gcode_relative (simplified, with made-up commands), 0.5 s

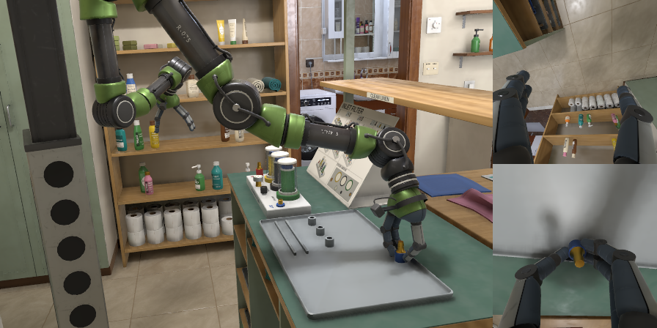R 529 -536 886, 0 6 -100, 7 100 6, 15, tips 0 -15 145, 12 17 147, -12 16 146. L 344 460 1051, 17 10 -98, -78 62 -7, 126, tips 0 75 145, 12 -74 147, -12 -74 147. Base. Camera -161 -1171 1345, 43 86 -26, 89 -46 -5

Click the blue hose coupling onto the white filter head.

T1 G91 G1 X-10.6 Y53.0 Z48.0 A-0.1 B0.0 C-0.5 S0.0
T1 M100 (thumb) 0.0 -3.5 2.3
T1 M100 (index) 0.0 0.1 0.7
T1 M100 (middle) 0.0 0.8 0.3
